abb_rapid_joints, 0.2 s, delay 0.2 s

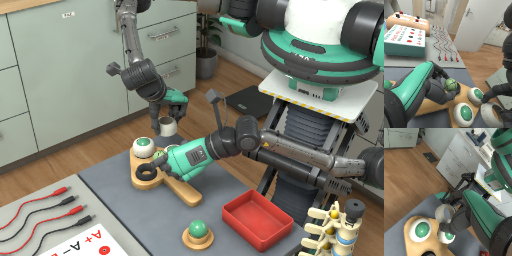R joints 109 57 -112 107 120 -101 -132, 363 -245 94, 0 0 -100, -100 0 0, 50, tips 15 12 124, 23 77 126, 7 78 125, -10 43 57, -22 42 52. L joints 40 13 -49 102 37 -53 65, 476 -165 92, -18 -77 -61, -98 19 5, 21, tips 15 -22 124, 15 -71 126, 7 -45 62, -10 -43 56, -22 -41 51. Torso joints 226. Base. Camera 1106 372 767, -66 -48 -58, -59 81 1
T_ROB_R: MoveAbsJ [109.1,56.5,-111.8,106.6,119.6,-101.3,-132.1], vmax, fine, tool0;
T_ROB_R: g_MoveTo 50.2;
T_ROB_R: Set_thumb [14.8,12.4,124.1];
T_ROB_R: Set_index [23.5,77.5,125.6];
T_ROB_R: Set_middle [6.8,77.8,125.3];
T_ROB_R: Set_ring [-9.8,42.6,57.1];
T_ROB_R: Set_little [-22.2,41.7,51.8];
T_ROB_L: MoveAbsJ [39.9,12.9,-49.4,102.4,36.5,-52.9,64.7], vmax, fine, tool0;
T_ROB_L: g_MoveTo 21.2;
T_ROB_L: Set_thumb [15.3,-21.6,124.3];
T_ROB_L: Set_index [15.2,-70.6,125.7];
T_ROB_L: Set_middle [6.7,-45.1,62.2];
T_ROB_L: Set_ring [-10.3,-42.7,56.0];
T_ROB_L: Set_little [-21.9,-41.4,50.9];
Set_torso [226.3];
Set_base [0.0,0.0,0.0];

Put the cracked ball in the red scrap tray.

T_ROB_R: g_MoveTo 35.0;
T_ROB_R: Set_thumb [14.8,20.6,123.3];
T_ROB_R: Set_index [22.9,74.2,124.5];
T_ROB_R: Set_middle [6.7,72.8,124.3];
T_ROB_R: Set_little [-21.9,41.7,51.9];
T_ROB_L: MoveAbsJ [35.6,18.8,-46.5,117.3,21.1,-71.1,79.4], vmax, fine, tool0;
T_ROB_L: g_MoveTo 5.9;
T_ROB_L: Set_thumb [17.8,-42.6,119.2];
T_ROB_L: Set_index [18.3,-48.9,119.7];
T_ROB_L: Set_middle [6.7,-45.1,62.1];
T_ROB_L: Set_ring [-10.6,-42.5,55.7];
T_ROB_L: Set_little [-21.1,-40.6,51.5];
Set_base [0.0,0.1,0.0];
